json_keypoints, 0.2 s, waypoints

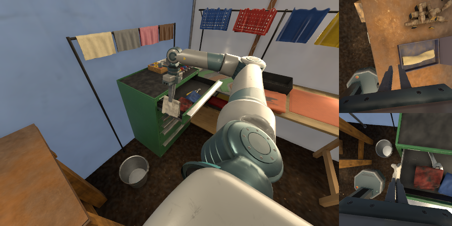R 471 -552 156, -1 11 -99, 0 -99 -11, 4. L 449 528 220, 21 0 -98, 98 0 21, 20. Base. Head -52 42. Camera 105 -66 592, 46 -58 -67, -79 -62 0
{"right": {"points": [471.6, -565.8, 275.0, 471.0, -540.4, 157.2, 471.0, -563.9, 154.5]}, "left": {"points": [424.1, 528.2, 337.8, 468.8, 528.0, 224.6, 429.7, 527.9, 216.3]}, "base": [0.0, 0.0, 0.000], "head": [-0.908, 0.734]}

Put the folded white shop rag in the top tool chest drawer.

{"right": {"points": [471.3, -601.6, 257.3, 471.1, -564.8, 142.4, 471.1, -589.0, 137.3]}, "left": {"points": [424.0, 528.2, 337.9, 468.7, 528.0, 224.8, 429.7, 527.9, 216.4]}, "base": [0.0, -0.1, 0.000], "head": [-0.906, 0.734]}
